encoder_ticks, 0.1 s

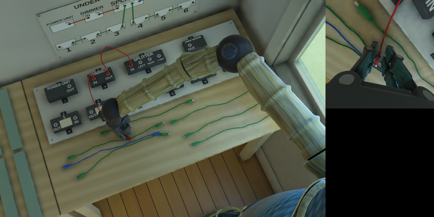R joints 91 1 55 79 102 58 55, 712 172 34, -7 -2 -100, 30 -95 0, 20. Torso joints 777. Camera 224 287 1571, 30 -19 -94, -53 -85 0
3078,2061,2677,2949,3210,2711,2679,20,777

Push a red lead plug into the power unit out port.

3069,2059,2674,2940,3209,2709,2674,20,778
